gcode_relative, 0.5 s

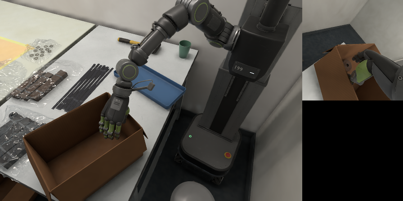R 608 -308 180, -1 -5 -100, 98 19 -2, 57, tips 16 23 112, 25 92 111, 6 100 113, -12 105 108, -30 100 89. Camera 905 -10 797, -57 -33 -75, -52 85 2

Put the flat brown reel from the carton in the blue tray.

G91 G1 X-30.3 Y10.8 Z0.4 A0.0 B0.0 C0.0 S83.5
M100 (thumb) 0.5 -50.7 -5.8
M100 (index) 0.0 13.6 -3.5
M100 (middle) -0.1 7.8 -1.5
